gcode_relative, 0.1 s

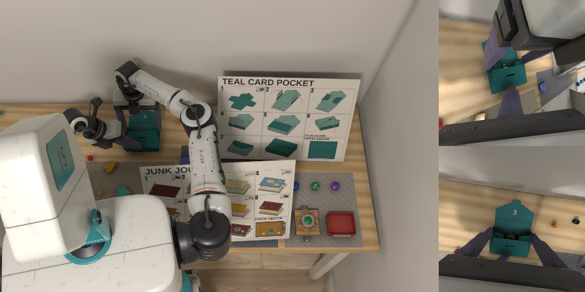R 556 -94 835, -14 3 -99, -20 -98 0, 106. L 483 -68 840, -1 -54 -84, -20 -83 53, 0. Base. Camera -191 -219 2151, 43 -8 -90, -20 -98 -1

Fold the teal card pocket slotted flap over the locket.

T1 G91 G1 X2.7 Y-0.5 Z7.6 A-0.1 B-1.7 C0.0 S106.1
T2 G91 G1 X0.4 Y0.0 Z-1.3 A-0.7 B2.3 C-0.6 S0.5
